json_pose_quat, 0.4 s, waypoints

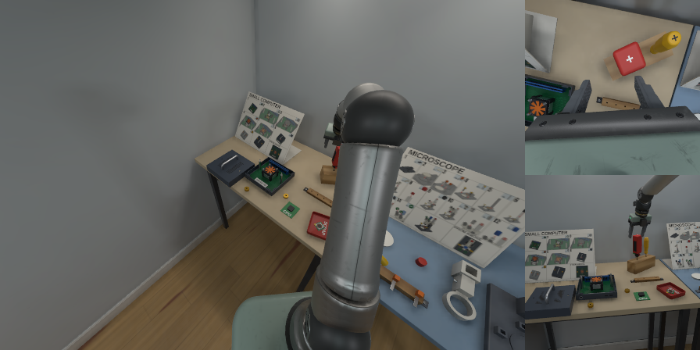R 642 -227 237, 32 -17 -93, -50 -87 -1, 66. Head -5 46. Camera 13 143 740, 69 -6 -72, -8 -100 0
{"arm": {"position": [0.642, -0.227, 0.237], "rotation": [0.044, 0.949, -0.256, 0.180], "gripper": 0.066}, "head": [-0.081, 0.801]}

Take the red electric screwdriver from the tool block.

{"arm": {"position": [0.632, -0.270, 0.256], "rotation": [0.021, 0.971, -0.103, 0.216]}}
